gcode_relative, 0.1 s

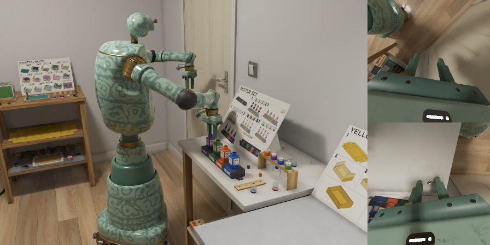R 446 -213 14, 1 0 -100, -48 87 -1, 32. L 419 385 139, 0 -1 -100, 71 71 -1, 46. Base. Camera 86 -1880 691, 12 94 -33, 99 -13 -3

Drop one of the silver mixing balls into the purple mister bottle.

T1 G91 G1 X0.5 Y-0.1 Z0.4 A0.0 B0.0 C0.0 S0.1
